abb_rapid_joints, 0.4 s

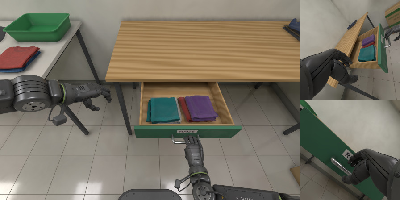R joints 9 52 -84 121 -68 -78 108, 345 -158 718, 67 1 -74, 74 0 67, 38, tips 12 14 104, 17 65 105, 3 65 105, -10 65 102, -23 67 92. L joints 131 72 -146 135 69 -20 22, 418 169 922, 15 -19 -97, -63 74 -24, 35, tips 13 -16 104, 17 -63 105, 3 -63 105, -10 -63 102, -23 -65 91. Torso joints 657. Base. Head 0 52. Camera 127 0 1320, 61 0 -79, 0 -100 0
T_ROB_R: MoveAbsJ [8.9,51.8,-83.7,121.0,-68.1,-77.7,107.9], vmax, fine, tool0;
T_ROB_R: g_MoveTo 37.9;
T_ROB_R: Set_thumb [12.3,14.1,104.4];
T_ROB_R: Set_index [17.5,64.6,105.4];
T_ROB_R: Set_middle [3.3,64.6,105.3];
T_ROB_R: Set_ring [-10.3,64.8,102.1];
T_ROB_R: Set_little [-23.5,67.0,91.8];
T_ROB_L: MoveAbsJ [131.2,72.1,-146.3,135.3,68.9,-20.4,21.8], vmax, fine, tool0;
T_ROB_L: g_MoveTo 34.5;
T_ROB_L: Set_thumb [12.6,-15.9,104.4];
T_ROB_L: Set_index [17.3,-63.0,105.1];
T_ROB_L: Set_middle [3.4,-62.9,105.2];
T_ROB_L: Set_ring [-10.5,-62.7,102.3];
T_ROB_L: Set_little [-23.2,-64.8,91.4];
Set_torso [656.9];
Set_base [0.0,0.0,0.0];
Set_head [0.1,52.1];

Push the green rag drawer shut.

T_ROB_R: MoveAbsJ [6.0,49.2,-77.6,115.5,-68.6,-72.2,109.3], vmax, fine, tool0;
T_ROB_R: g_MoveTo 37.8;
T_ROB_R: Set_thumb [12.4,13.9,104.4];
T_ROB_R: Set_index [17.5,64.7,105.4];
T_ROB_R: Set_ring [-10.3,64.9,102.1];
T_ROB_R: Set_little [-23.5,67.2,91.8];
T_ROB_L: MoveAbsJ [131.4,72.2,-146.3,135.4,69.1,-20.5,21.7], vmax, fine, tool0;
T_ROB_L: g_MoveTo 34.4;
T_ROB_L: Set_thumb [12.5,-15.4,104.4];
T_ROB_L: Set_index [17.0,-63.2,105.5];
T_ROB_L: Set_middle [3.4,-63.2,105.4];
T_ROB_L: Set_ring [-10.4,-62.7,102.2];
Set_base [0.1,0.0,0.0];
